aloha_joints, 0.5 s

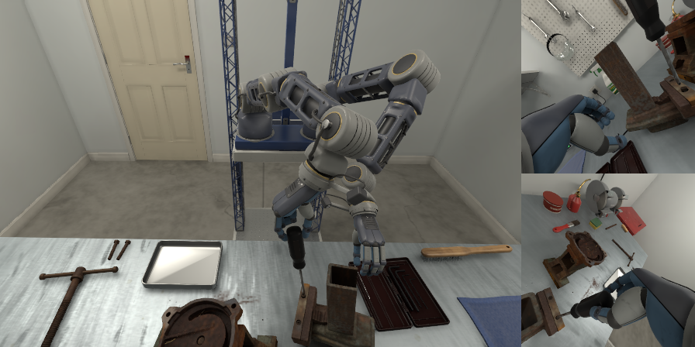R joints -12 63 12 29 -38 91 105, 871 -36 272, 6 17 -98, 9 -98 -16, 14, tips 14 21 104, 13 58 105, 5 38 53, -9 36 47. L joints 36 60 47 108 18 -42 -45, 837 134 132, 42 -7 -90, -90 -9 -42, 30, tips 13 -18 105, 18 -61 105, 3 -60 105, -10 -61 102. Torso joints 673. Camera 1237 -97 667, -82 -1 -57, -2 100 0
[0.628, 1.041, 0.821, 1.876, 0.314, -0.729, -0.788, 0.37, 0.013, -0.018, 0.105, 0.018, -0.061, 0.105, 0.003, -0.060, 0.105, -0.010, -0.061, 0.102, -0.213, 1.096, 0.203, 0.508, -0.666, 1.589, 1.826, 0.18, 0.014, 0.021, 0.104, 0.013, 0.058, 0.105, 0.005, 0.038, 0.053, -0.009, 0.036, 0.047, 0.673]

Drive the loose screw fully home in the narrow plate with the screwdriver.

[0.628, 1.041, 0.821, 1.877, 0.315, -0.730, -0.788, 0.38, 0.013, -0.018, 0.104, 0.018, -0.061, 0.105, 0.004, -0.060, 0.105, -0.010, -0.062, 0.102, -0.095, 0.839, 0.298, 1.064, -0.791, 1.073, 1.643, 0.00, 0.017, 0.054, 0.090, 0.018, 0.024, 0.089, 0.005, 0.038, 0.053, -0.009, 0.036, 0.047, 0.673]
